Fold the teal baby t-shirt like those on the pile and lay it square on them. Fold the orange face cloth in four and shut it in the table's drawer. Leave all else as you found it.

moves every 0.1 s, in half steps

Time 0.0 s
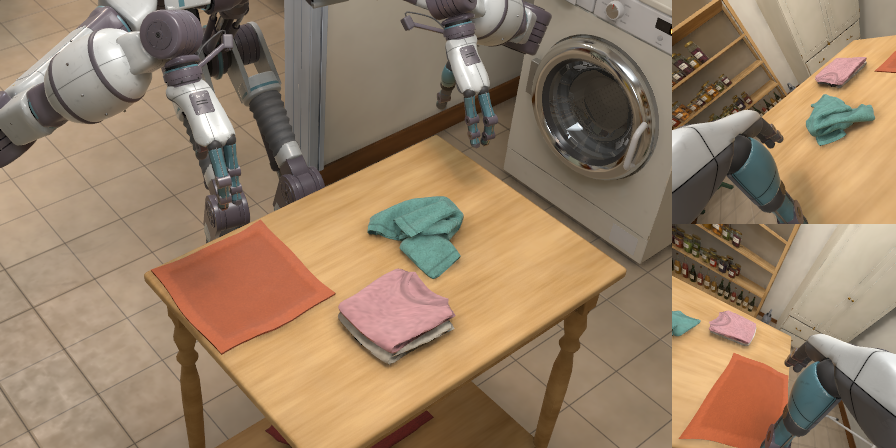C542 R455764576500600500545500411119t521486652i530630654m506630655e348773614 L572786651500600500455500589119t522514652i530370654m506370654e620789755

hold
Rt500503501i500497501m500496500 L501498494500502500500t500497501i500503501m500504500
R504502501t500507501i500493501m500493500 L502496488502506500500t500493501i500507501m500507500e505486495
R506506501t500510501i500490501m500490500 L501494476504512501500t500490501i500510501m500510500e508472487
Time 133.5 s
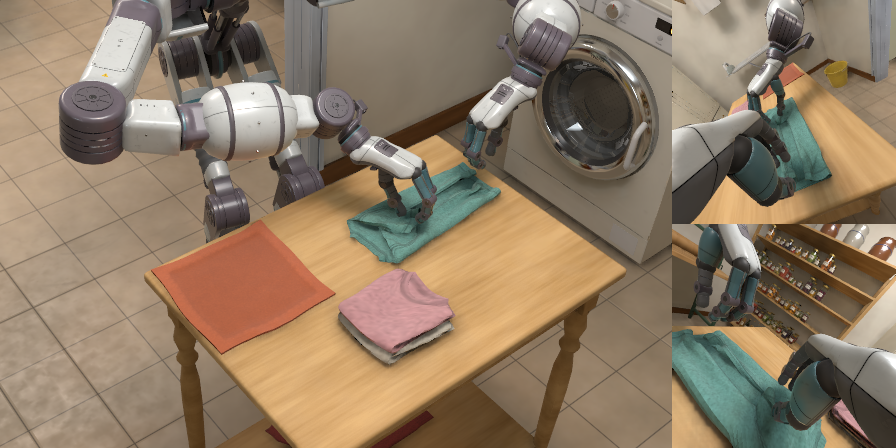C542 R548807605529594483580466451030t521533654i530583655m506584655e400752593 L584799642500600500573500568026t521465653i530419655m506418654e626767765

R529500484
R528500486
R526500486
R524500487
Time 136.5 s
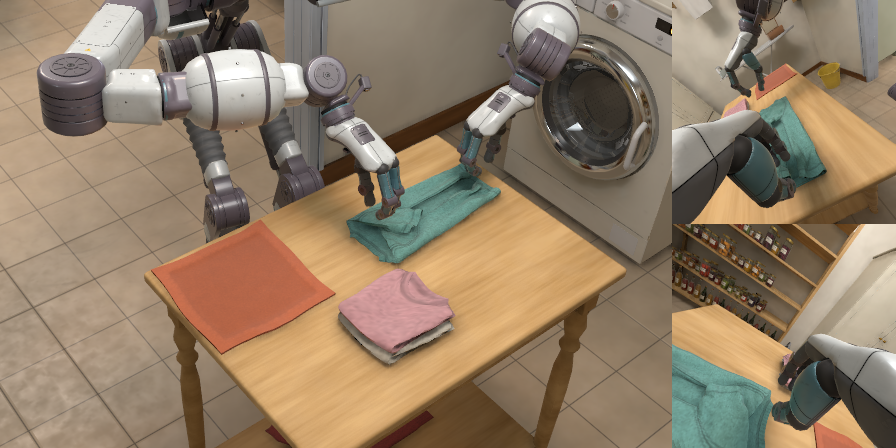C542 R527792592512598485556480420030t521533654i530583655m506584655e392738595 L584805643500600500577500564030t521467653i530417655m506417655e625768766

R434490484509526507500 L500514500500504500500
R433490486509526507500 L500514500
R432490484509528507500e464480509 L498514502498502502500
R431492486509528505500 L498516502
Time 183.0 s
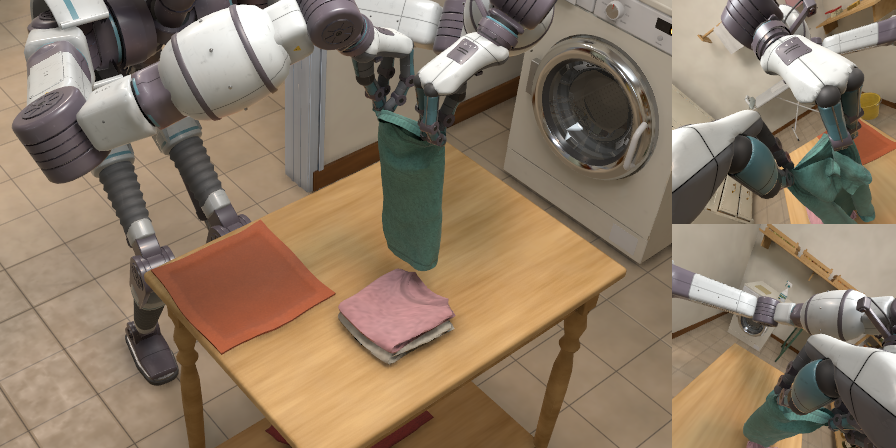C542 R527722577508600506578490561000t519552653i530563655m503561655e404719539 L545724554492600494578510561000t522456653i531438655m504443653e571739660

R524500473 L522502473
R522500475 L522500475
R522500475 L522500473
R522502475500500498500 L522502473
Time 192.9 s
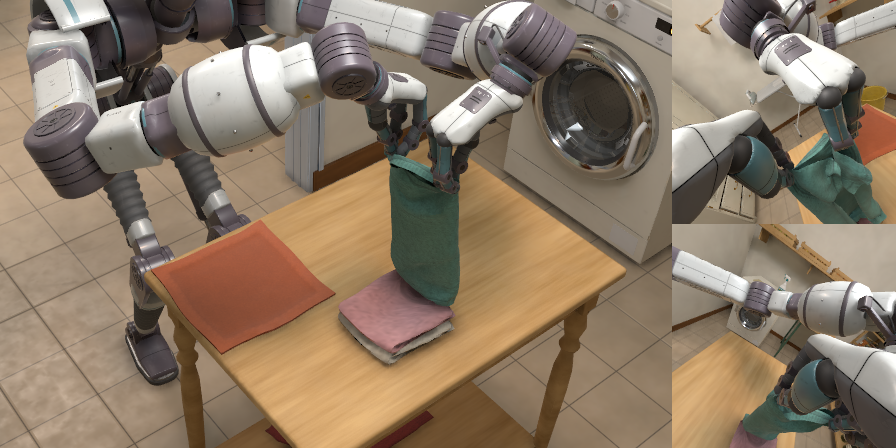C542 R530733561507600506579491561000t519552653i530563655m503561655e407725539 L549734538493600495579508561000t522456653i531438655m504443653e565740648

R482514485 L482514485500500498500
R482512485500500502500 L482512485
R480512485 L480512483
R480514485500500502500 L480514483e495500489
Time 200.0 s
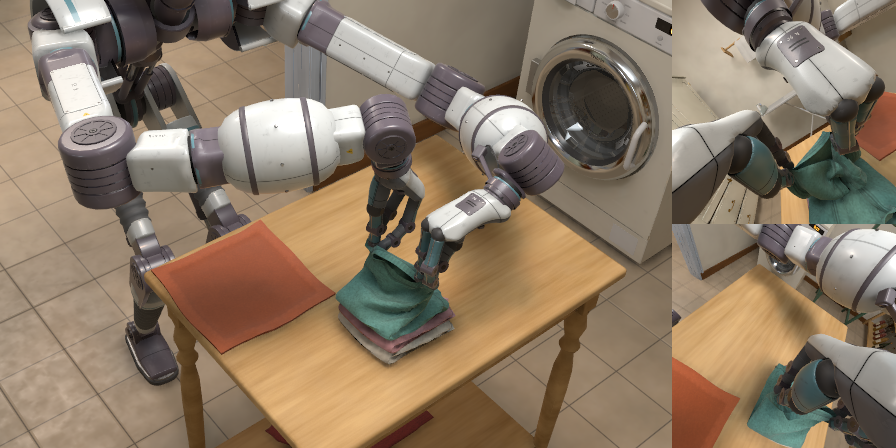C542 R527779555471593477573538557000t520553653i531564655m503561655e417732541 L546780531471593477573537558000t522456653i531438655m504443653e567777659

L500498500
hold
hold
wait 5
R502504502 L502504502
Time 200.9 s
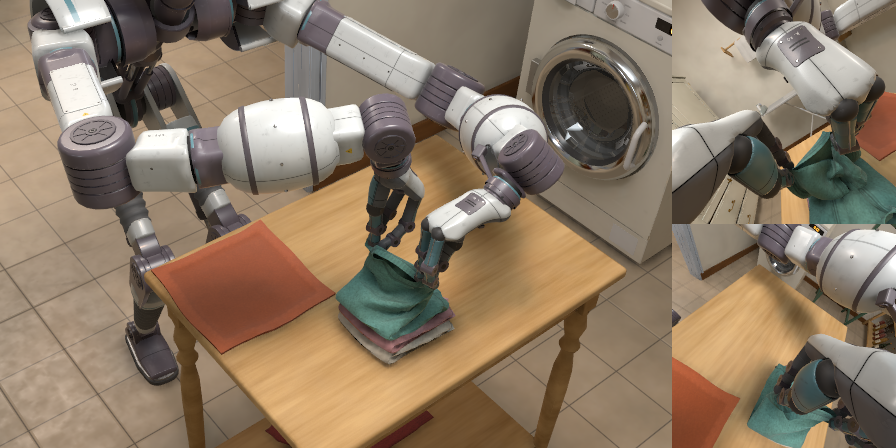C542 R527779555471593477573537557000t520553653i531564655m503561655e416732541 L546780531471593477573537558000t522456653i531438655m504443653e567777659

R504508503500500502500 L503508505500500502500
R507512505497500504500 L507512505497500504500
R511516508497500504500 L511516506495500503500
R513520508497500504500 L513522508495502505500
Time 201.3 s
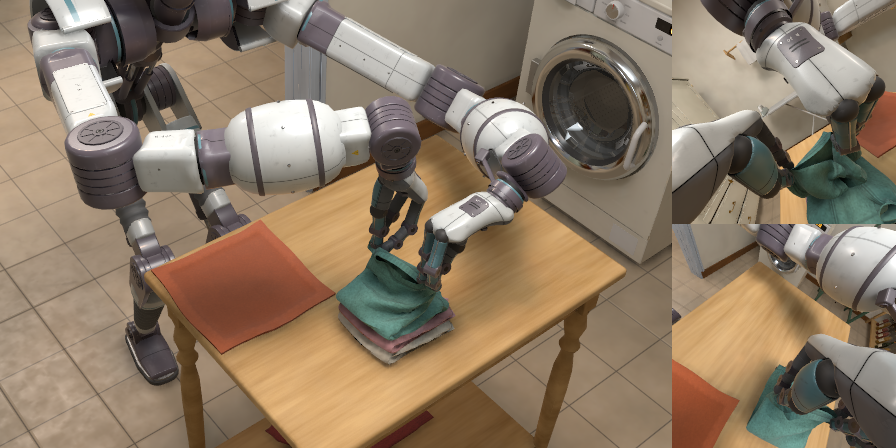C542 R529781556469592476572540557000t520553653i531564655m503561655e419733541 L547783533469592475572540557000t522456653i531438655m504443653e567779661

R513524508495500505500e523496509 L513528510495502505500
R515528510495500505500 L513528510497500506500
R515526510495502505500 L514528512497500506500
R513526510495502505500 L513526510495500505500
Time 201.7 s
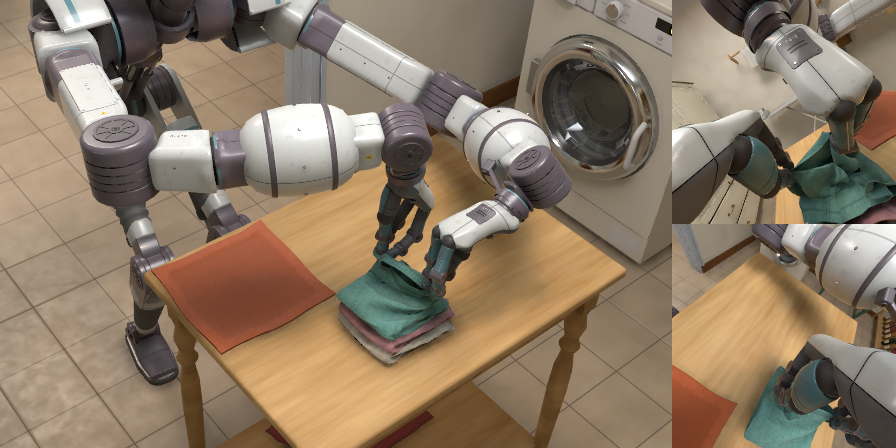C542 R532787558465590473571544555000t520553653i531564655m503561655e424733543 L550788535465590473571544555000t522456653i531438655m504443653e567784664

R511526510495500503500 L511528510495500503500
R511528510497498504500 L511528510497500504500e504514515
R509528507497500504500 L511528508497500504500
R509530507e517504507 L511530506
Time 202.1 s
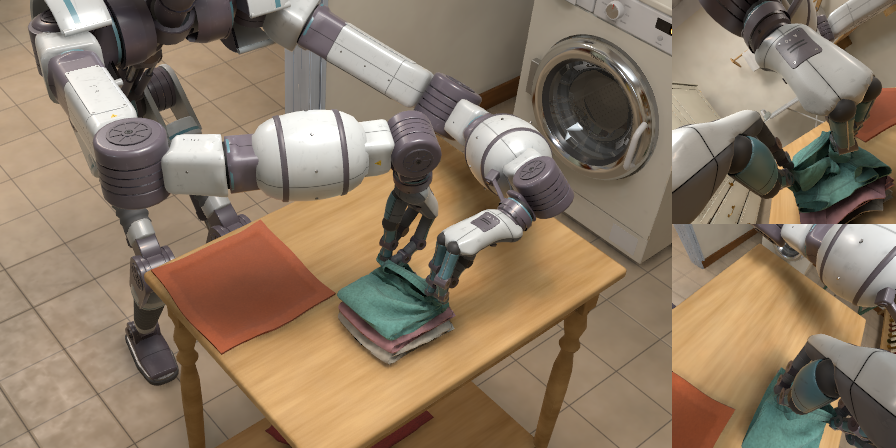C542 R534793560462588471569547554000t520553653i531564655m503561655e428736545 L552794536463588471569547554000t522456653i531438655m504443653e567788667

R509528505498500502500e511504506 L509528505497500504500
R505524505498500502500 L505526505
R503522505498500502500 L503524505498500502500
R501518504498500502500 L502518502
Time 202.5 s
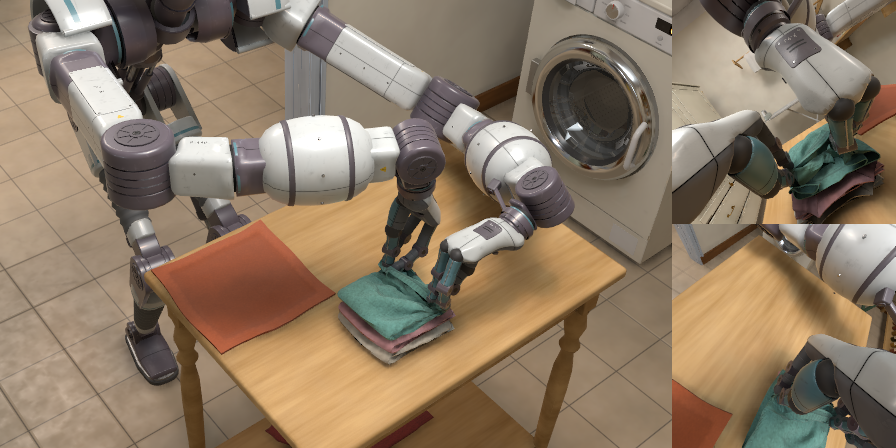C542 R535798561461587470569549554000t520553653i531564655m503561655e430737546 L553799537461587469569550553000t522456653i531438655m504443653e567791669

R502512502 L502512502500500502500
R502506500 L502506500
hold
hold
hold
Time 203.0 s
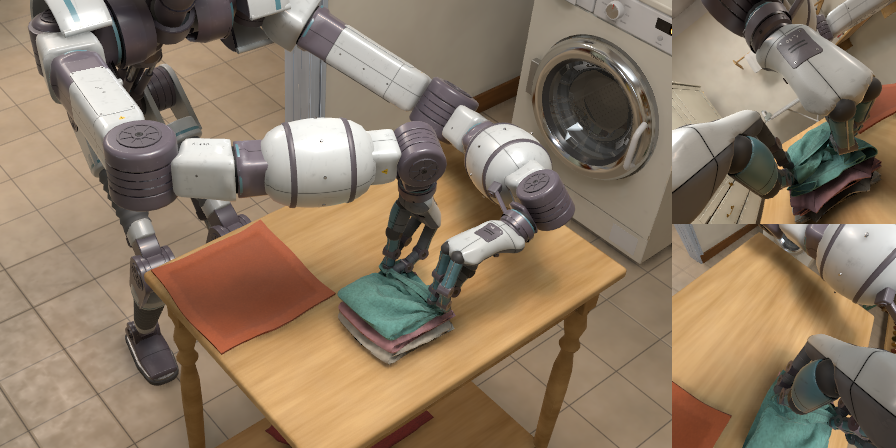C542 R535799561461587470568550553000t520553653i531564655m503561655e431738546 L554800537460587469568550553000t522456653i531438655m504443653e566792669

hold
R500498500t505528487i497479490m503492494 L500500500t503469487i498520491m502504497
Rt503506496i498497497m502504497 L500498500t501487495i499500499m502491500
R500496500t502487500i499512499m502515500 Lt500504500i500487500m501481502
Rt502482501i498514499m502516500 L500498500t500509500i501485500m500481501
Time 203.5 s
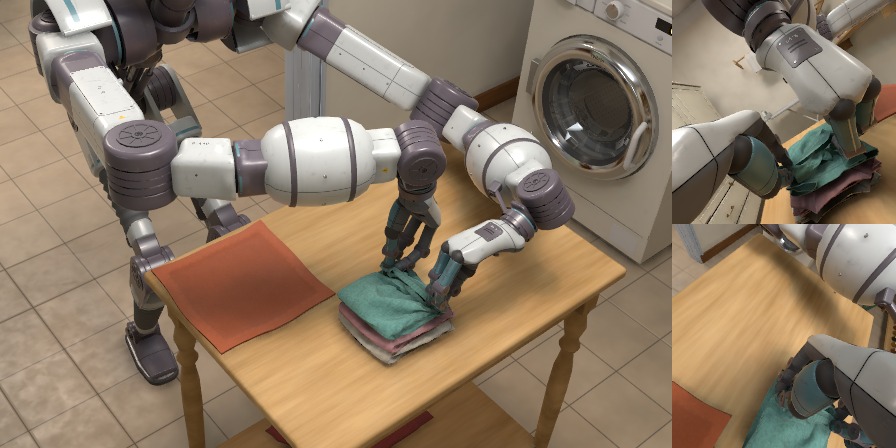C542 R535798561461587470568550553001t520549652i530570654m505571654e431738546 L554800537460587469568550553004t522454652i530430655m506430654e566792669

R500496500t503480502i499515499m502515501 L500498500t500512501i500483499m501483501
Rt501489501i499508500m501506500 Lt499510501i500491499m501492500
R502498500498498500500t500498500i500502500m500501500 L500498500t500503500i500498499m500498500
R502498500 L502496500t500499500i500502500m500502500
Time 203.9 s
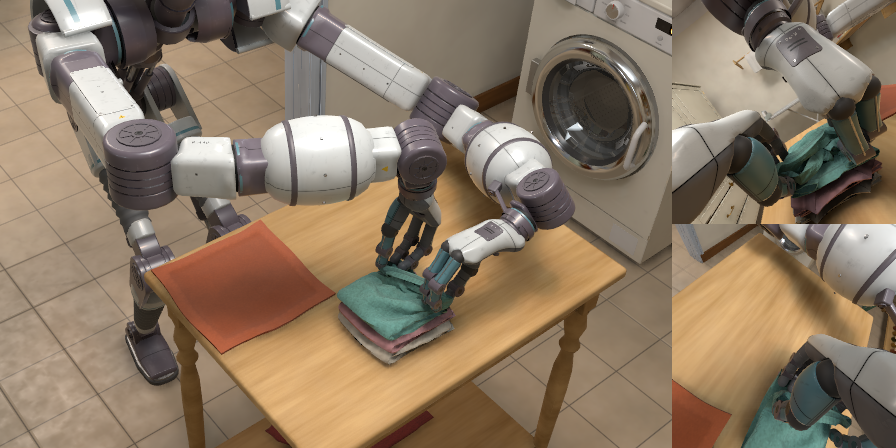C542 R535798561461587469568550554025t522535653i529580654m506580654e431737546 L554799537460587469568550553026t521465653i530419654m506419654e566792669

Rt500506499i501500500
R500498500t500509498i500498499m500499499
Rt501513498i500495499m500497499 Li500501500
Rt501511498
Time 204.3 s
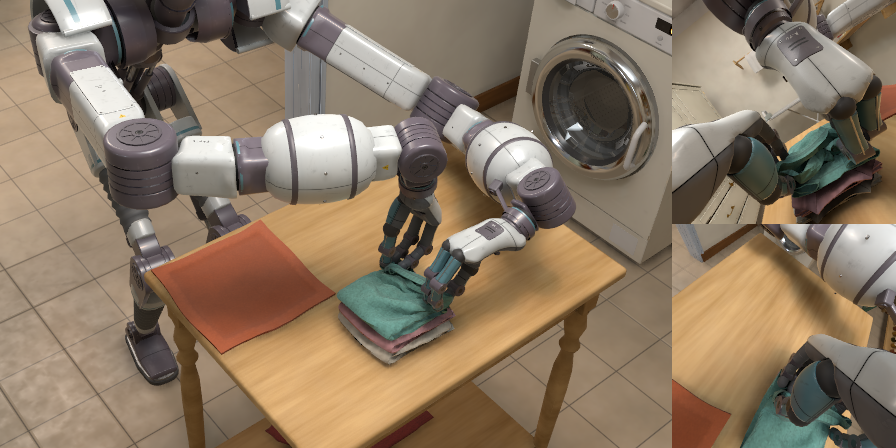C542 R536797561461587469568550554011t522546651i530577653m506578653e431737546 L554799538460587469568550553022t521463653i530420654m506421654e567792669

Ri500496499
Rt500502500m500498500
R502498500t499497501i500501500m500500501 L500498500500500498500
R502494502502500498500t499495501i500502501 L502492500501500496500
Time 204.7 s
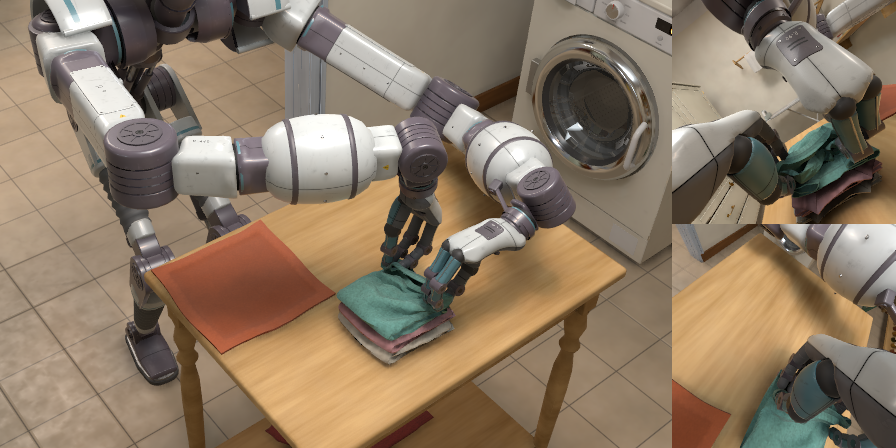C542 R536797561461587469568550554007t522548651i530575653m506576654e431737546 L554799537461587470569549553022t521463653i530421654m506421654e567792669

R505486505505500497500t499495501 L506484503503498494500
R507480505507502493500i500502501 L507478507507498493500
R509474507510502489500t500497501 L507474507510500489500
R507470507512500486500 L509468507510500485500
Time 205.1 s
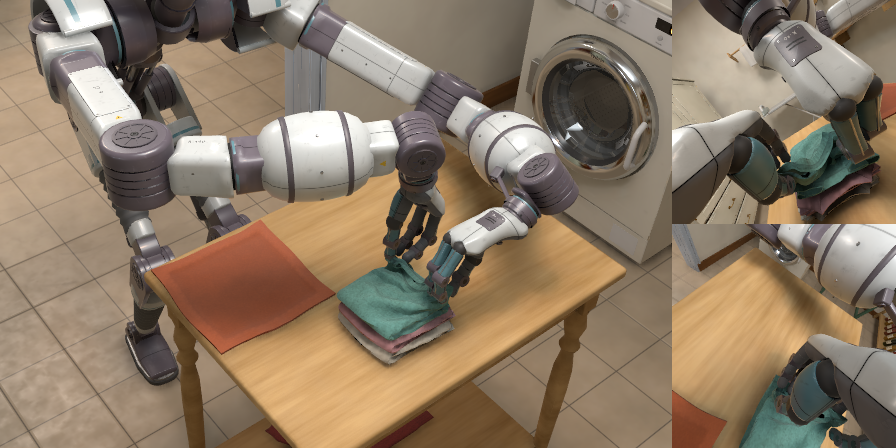C542 R538793563466590474571543556013t521544652i530577654m506577654e430737546 L556794539467591474571542556022t521463653i530421654m506421654e568787669

R507466505515500482500t500493501i500501501m500501500e472502486 L507462507513500482500
R506464503515500480500t500493501i500502501m500503500 L505462505517500480500
R504470503512500484500 L504468503514500484500
R502486502507500491500 L502484500507500491500
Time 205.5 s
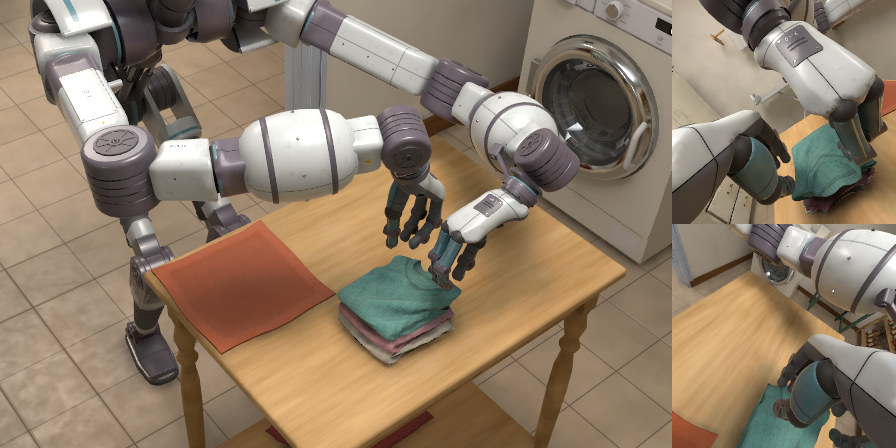C542 R539786563478596483576528559022t521537653i530579655m506579654e424738543 L557787540479596483576527560022t521463653i530421654m506421654e570778666

Le504488501
hold
R500502500
hold
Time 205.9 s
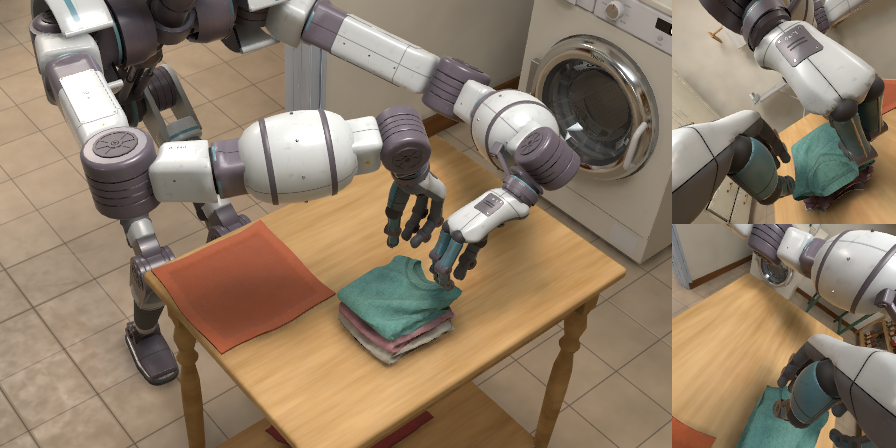C542 R539786564478596483576527559022t521537653i530579655m506580654e423739542 L558788540479596483576527560022t521463653i530421654m506421654e571777666

hold
R500500500 L500500500
hold
R499498506502500498500 L500502500502500498500
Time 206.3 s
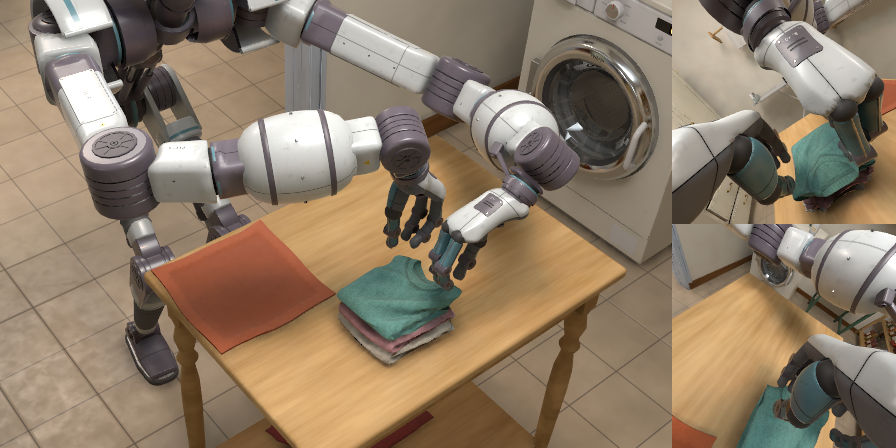C542 R539786564478596483576527559022t521537653i530579655m506580654e423739542 L558788540479596483576527560022t521463653i530421654m506421654e571777666

R496498512503500496500 L498504498503500496500
R491498519505500493500 L495506495503500494500
R488498525507500491500 L495508493505500493500
R485496532510500487500 L493512491507500491500
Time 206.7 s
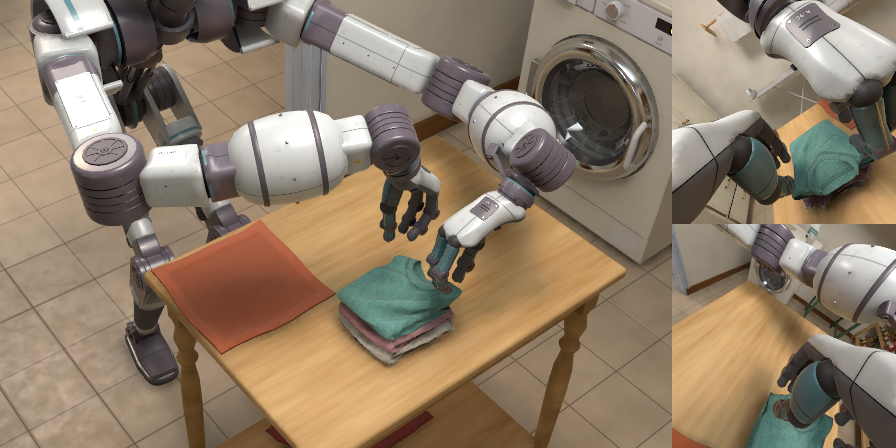C542 R538786569484598487577521560022t521537653i530579655m506580654e420741541 L557789539484598486577521560022t521463653i530421654m506421654e570776665

R484496540512500486500 L493514491510500489500
R482496542512500486500e460520484 L493514491510500489500
R482496542512500486500e464518487 L492512489510500489500
R485494536510500487500 L493514491510500489500
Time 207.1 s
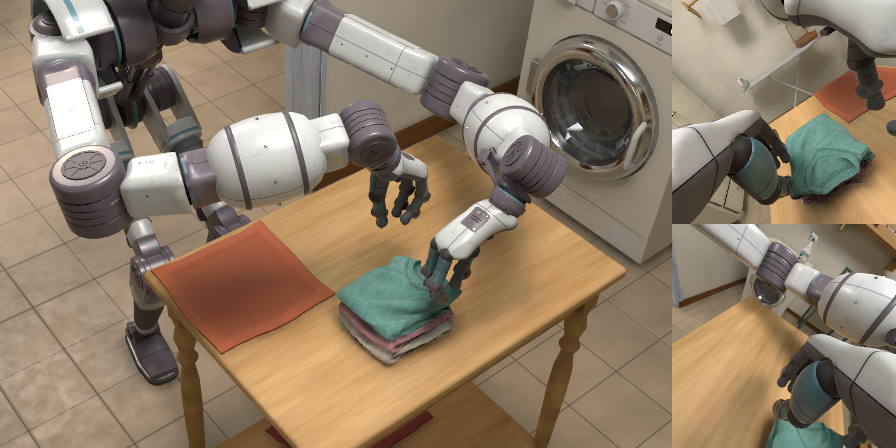C542 R535785578494600495579507561022t521537653i530579655m506580654e412745538 L556792537491599493578511561022t521463653i530421654m506421654e569773661

R488496531510500489500 L495510493507500491500
R491500523509500491500 L497510495505500493500
R493500517 L497506495
R497500508503500496500 L496504497502500498500
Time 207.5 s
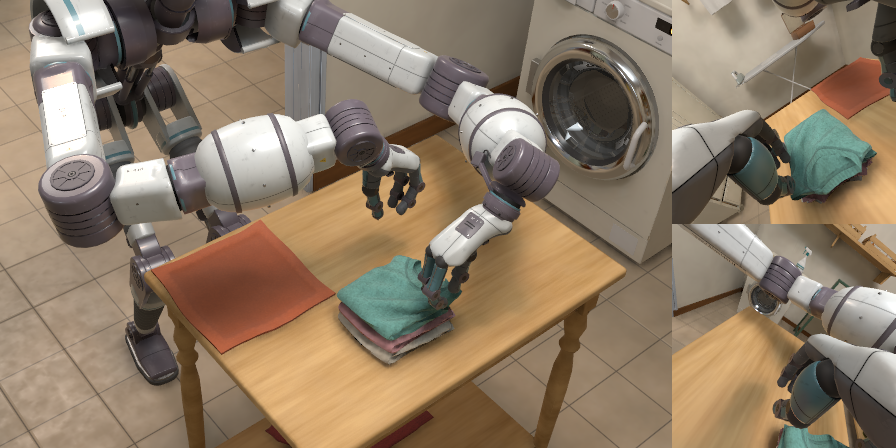C542 R533784582500600499579501562022t521537653i530579655m506580654e408749537 L555794537496600496578506562022t521463653i530421654m506421654e568772658

L498502500
R498500500
hold
R500500500
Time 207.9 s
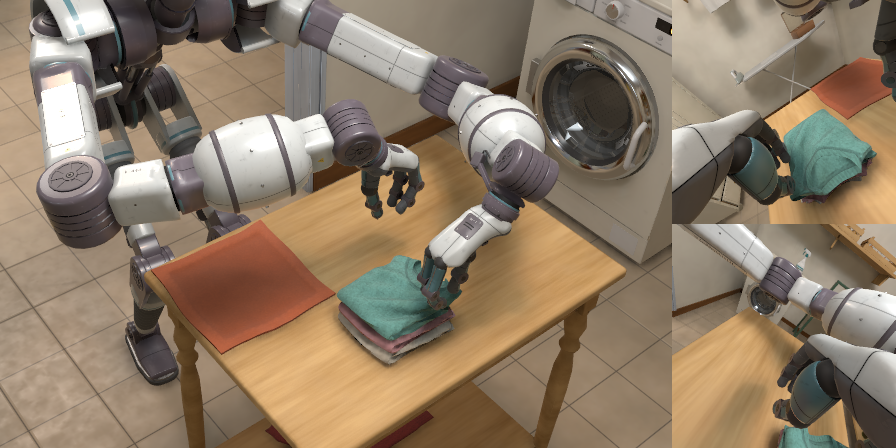C542 R533784582501600500579500561022t521537653i530579655m506580654e407749536 L555794537496600497578505562022t521463653i530421654m506421654e568772658

L502504500
L502510500
L500512500
L500512500
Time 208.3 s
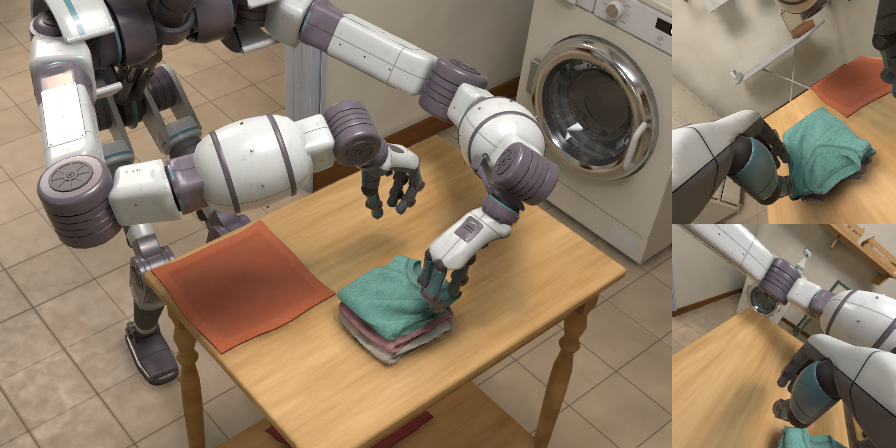C542 R533784582500600500579500562022t521537653i530579655m506580654e407749536 L555796537496600497578505562022t521463653i530421654m506421654e568772658

L500512500
L502512500
L500512500
L500510500
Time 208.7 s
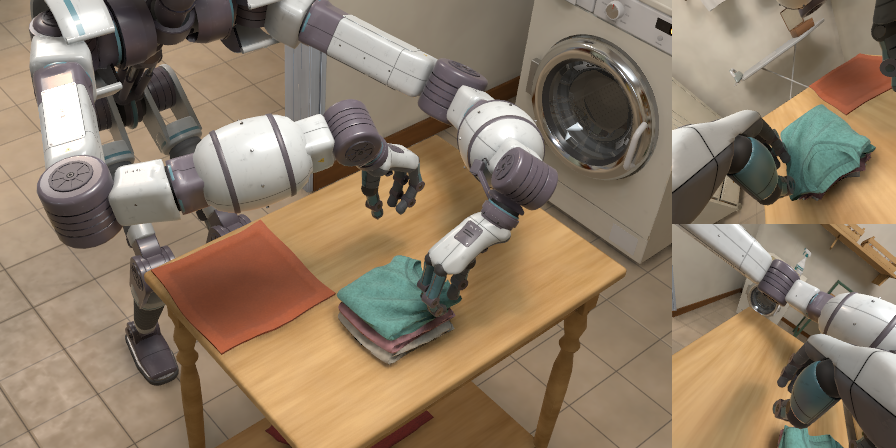C542 R533784582500600500579500562022t521537653i530579655m506580654e407749536 L555799537496600497578505562022t521463653i530421654m506421654e568774658

L500512500
L502512500
L502512500
L500512500
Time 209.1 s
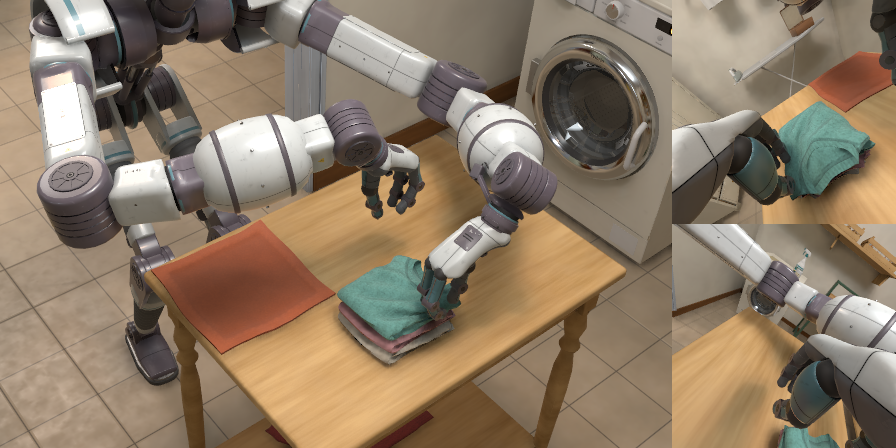C542 R533784582500600500579500562022t521537653i530579655m506580654e407749536 L556801537496600497578505562022t521463653i530421654m506421654e568775659

L500512502
L500512502
L500510500
L500506500500502500500
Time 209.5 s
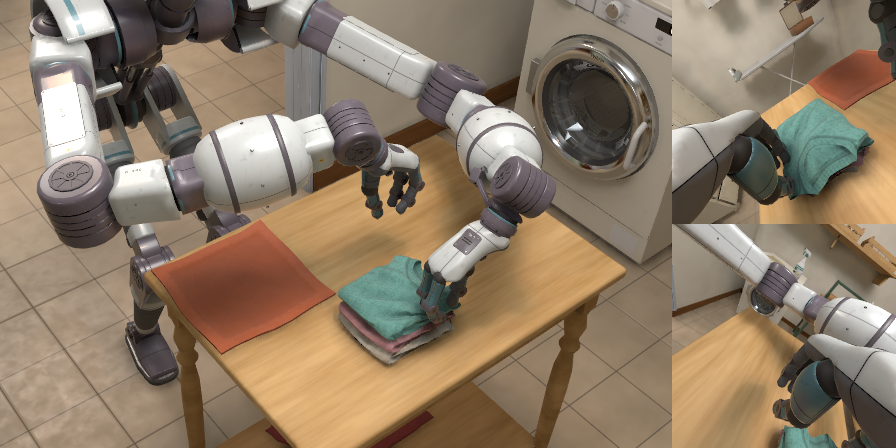C542 R533784582500600500579500562022t521537653i530579655m506580654e407749536 L555803537496600497578505562022t521463653i530421654m506421654e568776659

hold
hold
R500500502 L500494500e504490503
R501500506500502500500 L502484500
